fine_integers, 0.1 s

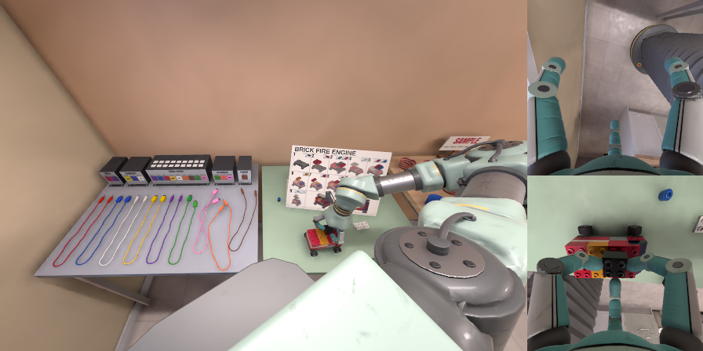R 239 -424 95, 0 1 -100, -79 -61 -1, 32, tips 0 -27 132, 21 13 133, -18 11 132. L 270 408 429, 0 0 -100, 25 -97 0, 142, tips 0 82 147, 71 -41 147, -71 -41 147. Base. Head -31 45. Camera 93 -42 724, 60 -36 -71, -51 -86 0
23914,-42400,9547,-28102,13861,46,3243,0,-2650,13242,2113,1306,13263,-1842,1071,13187,26967,40765,42894,-31124,-4035,4,14210,0,8200,14657,7111,-4103,14652,-7107,-4103,14654,0,0,0,-5401,7871

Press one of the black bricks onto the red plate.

23898,-42404,9549,-28084,13863,54,3002,0,-2494,13160,1955,1060,13212,-1852,1042,13225,26955,40761,42900,-31138,-4036,9,14210,0,8202,14656,7111,-4103,14652,-7108,-4104,14653,6,5,1,-5409,7871
